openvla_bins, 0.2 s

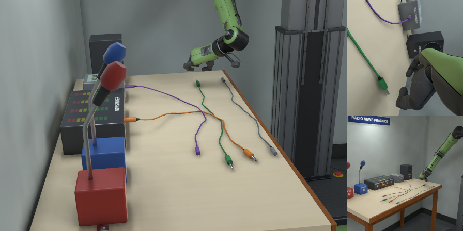R 90 -171 1727, -12 40 91, -99 1 -13, 16, tips 17 25 107, 18 68 108, 6 44 74, -10 40 66. Base. Camera 1361, -3 -92 -38

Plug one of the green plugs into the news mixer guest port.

130 147 136 123 135 123 41 128 128 128 128 128 128 128 128 128 128 128 128 128 128 128
